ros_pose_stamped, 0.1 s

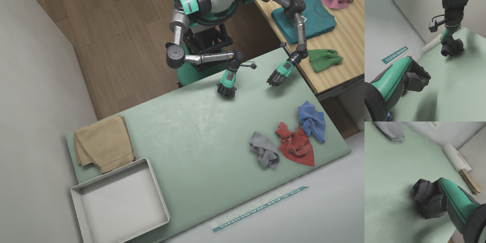R 544 -140 25, 8 -8 -99, 71 -69 11, 7, tips 16 41 122, 21 64 125, 4 62 125, -13 60 122, -28 60 110. L 608 87 77, 19 -53 -82, -28 78 -57, 0, tips 12 -43 123, 22 -50 125, 3 -51 125, -12 -50 122, -27 -53 109. Base. Camera 944 -578 1206, -27 10 -96, 40 92 -2
right_pose: {position: {x: 0.5436, y: -0.1404, z: 0.0247}, orientation: {x: 0.920, y: 0.388, z: 0.023, w: 0.053}}
right_gripper: {position: 0.0075}
right_thumb: {thumb_x: 0.0164, thumb_y: 0.0405, thumb_z: 0.1216}
right_index: {index_x: 0.0209, index_y: 0.0636, index_z: 0.1252}
right_middle: {middle_x: 0.0042, middle_y: 0.0624, middle_z: 0.1249}
right_ring: {ring_x: -0.0130, ring_y: 0.0598, ring_z: 0.1222}
right_little: {little_x: -0.0277, little_y: 0.0602, little_z: 0.1095}
left_pose: {position: {x: 0.6084, y: 0.0874, z: 0.0772}, orientation: {x: -0.164, y: 0.941, z: -0.292, w: 0.050}}
left_gripper: {position: 0.0000}
left_thumb: {thumb_x: 0.0124, thumb_y: -0.0429, thumb_z: 0.1225}
left_index: {index_x: 0.0220, index_y: -0.0496, index_z: 0.1254}
left_middle: {middle_x: 0.0034, middle_y: -0.0510, middle_z: 0.1252}
left_ring: {ring_x: -0.0124, ring_y: -0.0505, ring_z: 0.1219}
left_little: {little_x: -0.0272, little_y: -0.0527, little_z: 0.1087}
base: {forward: 0.0000, left: 0.0000, turn_left: 0.000}

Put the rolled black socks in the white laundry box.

right_pose: {position: {x: 0.5435, y: -0.1403, z: 0.0257}, orientation: {x: 0.920, y: 0.388, z: 0.023, w: 0.053}}
right_gripper: {position: 0.0000}
right_thumb: {thumb_x: 0.0194, thumb_y: 0.0655, thumb_z: 0.1095}
right_index: {index_x: 0.0199, index_y: 0.0437, index_z: 0.1182}
right_middle: {middle_x: 0.0043, middle_y: 0.0526, middle_z: 0.1209}
right_ring: {ring_x: -0.0129, ring_y: 0.0575, ring_z: 0.1211}
right_little: {little_x: -0.0275, little_y: 0.0592, little_z: 0.1095}
left_pose: {position: {x: 0.6084, y: 0.0874, z: 0.0771}, orientation: {x: -0.164, y: 0.941, z: -0.292, w: 0.050}}
left_thumb: {thumb_x: 0.0120, thumb_y: -0.0445, thumb_z: 0.1223}
left_index: {index_x: 0.0219, index_y: -0.0490, index_z: 0.1259}
left_middle: {middle_x: 0.0038, middle_y: -0.0507, middle_z: 0.1255}
